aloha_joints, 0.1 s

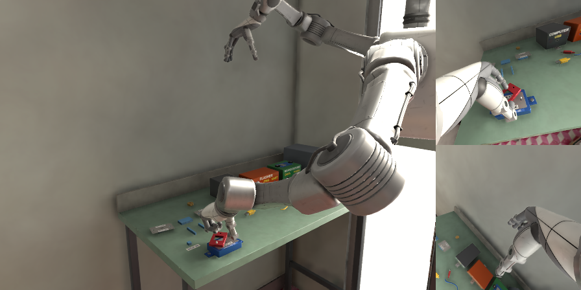R joints 102 39 -56 86 -109 99 -115, 619 11 563, 0 0 -100, 100 0 0, 104, tips 9 -10 133, 25 112 135, 7 113 135, -11 113 131. L joints -9 69 -33 117 37 -24 47, 454 380 47, -1 -34 -94, -99 13 -4, 20, tips 16 -26 122, 17 -77 124, 7 -47 80, -11 -43 71. Torso joints 853. Camera -36 1087 522, 57 -79 -23, -82 -58 -2
[-0.149, 1.210, -0.578, 2.041, 0.637, -0.418, 0.817, 0.19, 0.016, -0.026, 0.122, 0.017, -0.077, 0.124, 0.007, -0.047, 0.080, -0.011, -0.043, 0.071, 1.781, 0.688, -0.973, 1.508, -1.899, 1.727, -2.015, 1.00, 0.009, -0.010, 0.133, 0.025, 0.112, 0.135, 0.007, 0.113, 0.135, -0.011, 0.113, 0.131, 0.853]

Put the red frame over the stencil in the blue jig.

[-0.242, 1.019, -0.411, 2.079, 0.415, -0.636, 1.009, 0.27, 0.015, -0.020, 0.122, 0.016, -0.082, 0.124, 0.007, -0.047, 0.080, -0.011, -0.043, 0.071, 1.781, 0.688, -0.973, 1.507, -1.900, 1.726, -2.016, 1.00, 0.009, -0.010, 0.133, 0.025, 0.112, 0.135, 0.007, 0.113, 0.135, -0.011, 0.113, 0.131, 0.853]
